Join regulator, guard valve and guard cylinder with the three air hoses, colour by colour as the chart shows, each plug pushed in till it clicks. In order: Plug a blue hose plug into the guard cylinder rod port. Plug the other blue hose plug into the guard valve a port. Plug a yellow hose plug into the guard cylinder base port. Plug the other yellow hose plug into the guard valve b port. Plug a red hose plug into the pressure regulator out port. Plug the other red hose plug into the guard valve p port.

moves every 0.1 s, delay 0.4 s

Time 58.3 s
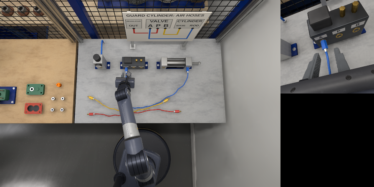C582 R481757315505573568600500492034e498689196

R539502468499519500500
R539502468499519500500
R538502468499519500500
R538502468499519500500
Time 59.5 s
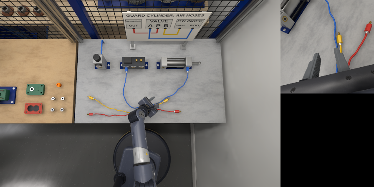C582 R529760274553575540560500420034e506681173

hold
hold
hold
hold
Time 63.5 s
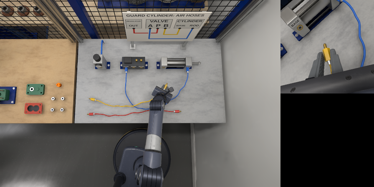C582 R541760302528575560591500458017e512685189

R497514517501484500500
R498515514500488500500
R498513512500492500500
R499508506500496500500
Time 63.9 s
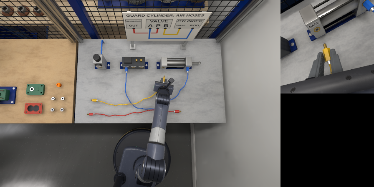C582 R538763313510575565599500485017e516689197

hold
hold
R500499499
hold
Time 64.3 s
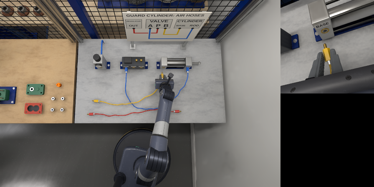C582 R538769319500575566600500500017e518693204

R502497502
R505494506
R507492508500501500500
R506492509501502500500
R503494509
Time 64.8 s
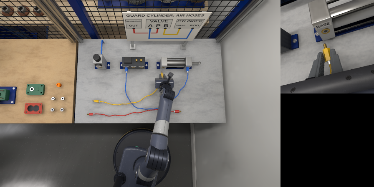C582 R538769319500575566600500501017e518693204

R501497509
R500498509
R500498510
R500499511
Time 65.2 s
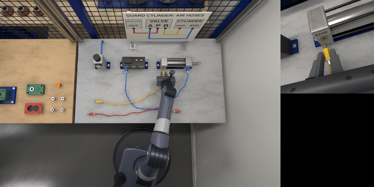C582 R540767323501575567600500499017e519694206

R500499514
R500499513
hold
R500499508
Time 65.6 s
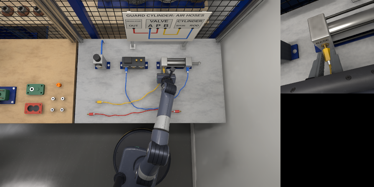C582 R540766327501575566600500499016e520697210

hold
hold
R501499502
R500499497
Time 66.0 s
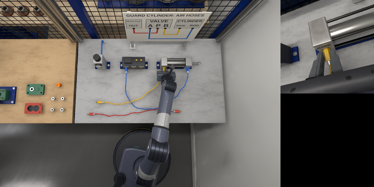C582 R540766329500576565600500499016e520698212

R500499496
hold
hold
R500499497500500500517
hold
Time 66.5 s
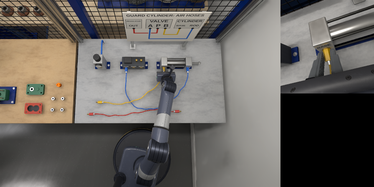C582 R540766329501574567600500499016e520697211

hold
hold
hold
hold
hold
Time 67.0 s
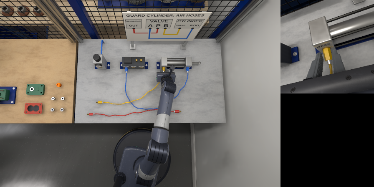C582 R540766329501574567600500499027e520697210

hold
hold
hold
R500498499
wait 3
R501491491
R500483482
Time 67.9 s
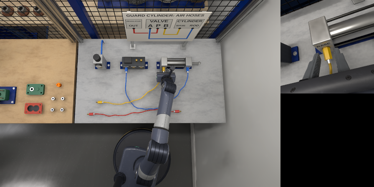C582 R540766328501574567600500499033e520697210

R496478476500498500500
R491478473500495500500
R480481473500490501500
R470486474500484501500
R463493477500481500500
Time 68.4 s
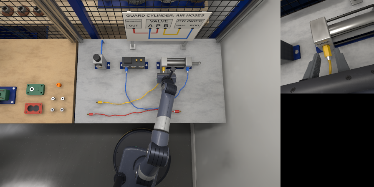C582 R540761324501574567600500499033e519692203

R460497480500481500500
R459500482500481500500
R460500482500481500500
R460500482500481500500
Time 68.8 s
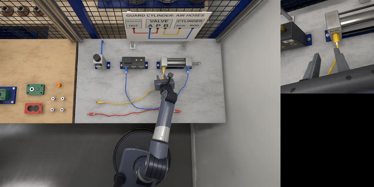C582 R532755314491574566599500514033e517688195

R460499482500481501500
R460500482500481501500
R461499482500481500500
R460499481500481500500
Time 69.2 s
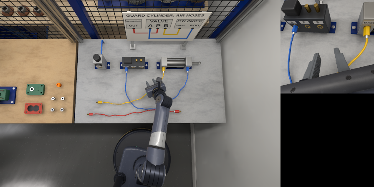C582 R512754305471574560590499544033e513685188

R461500481500482501500
R461500481500482501500
R461499480500481500500
R461499480500481500500
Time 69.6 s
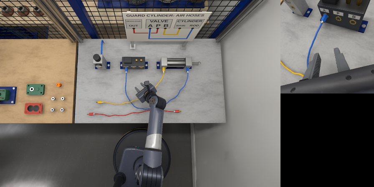C582 R494754297455574549573499568033e510685187

R462499481500481501500
R463501481500481501500
R463502481500481500500
R462505481500481500500
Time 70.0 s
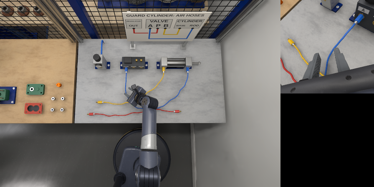C582 R476754288443574535551499586033e508685187

R465509482500482501500
R470515485499484501500
R476518488500487500500
R482520492500492500500
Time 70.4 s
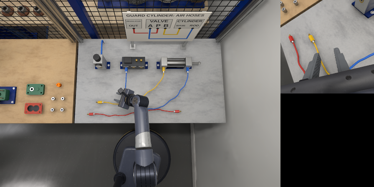C582 R459755280435574517524499597033e504686190

R489519496500496501500
R495512498
hold
hold
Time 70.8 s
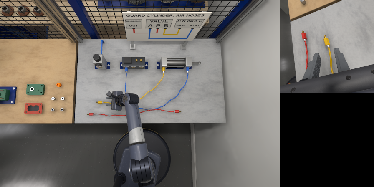C582 R446762274433574502502500600033e500688196

hold
hold
R490508501500500499500
R479517503
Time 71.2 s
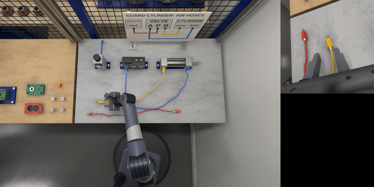C582 R444767274432574500500500600033e499689197

R478519503500500499500
R482518502
R487516501
R491513500
R496507499
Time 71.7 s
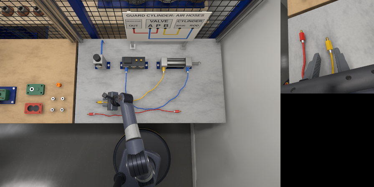C582 R438772275433574500500500600033e496691201

hold
hold
R501499499500500500467
hold
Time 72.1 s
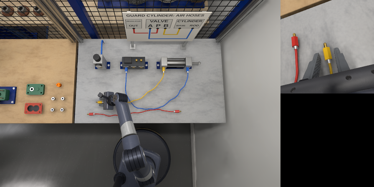C582 R432779276434575500500500600033e493693204

hold
hold
hold
hold
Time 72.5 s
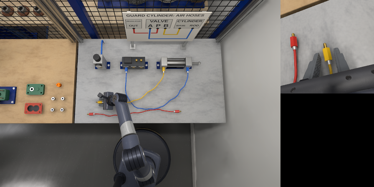C582 R432779275434575500500500600028e493693204

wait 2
R502488505500502500500
R503476510500503500500
R504470513500507500500
R505469515500512500500
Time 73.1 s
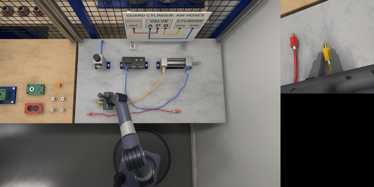C582 R432779275434575500500500600017e493693204

R508467517500516500500
R511466518501519500500
R516470519501519500500
R522474519500519500500
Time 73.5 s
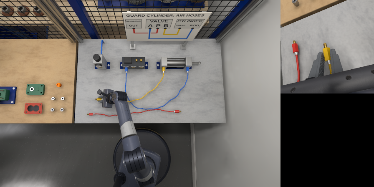C582 R433769280434575505509500600017e494692202

R529480519500519500500
R534486517500519500500
R536493515500519500500
R537497515501519500500
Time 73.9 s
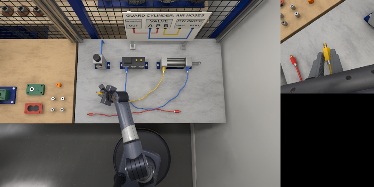C582 R440754290439575526539500592017e498688195

R539499514501519500500
R539499513500519500500
R539499513500519500500
R540500513500519499500
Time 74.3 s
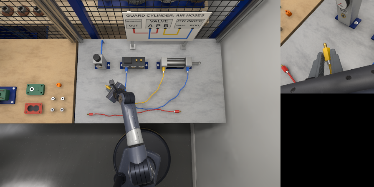C582 R456750298449574543564500577017e501686191

R539500513500519499500
R539501513500519500500
R539505514500519500500
R536510515500519499500
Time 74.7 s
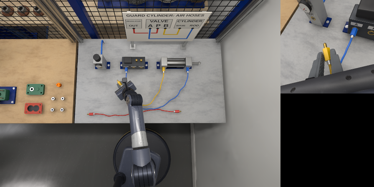C582 R471750303461574554581500558017e504685189

R532516516501519499500
R527522516501518500500
R520525514500516500500
R513525512500513499500
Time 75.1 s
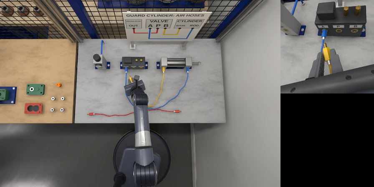C582 R490753310481574564596500529017e506686190

R507523510500508499500
R504520508500505500500
R502511504
hold
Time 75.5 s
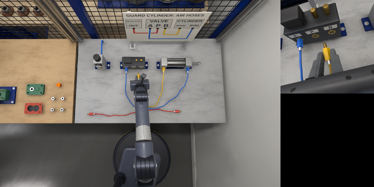C582 R499763317497574567600500505017e505689198

hold
hold
R503496503
R505493507499500500500
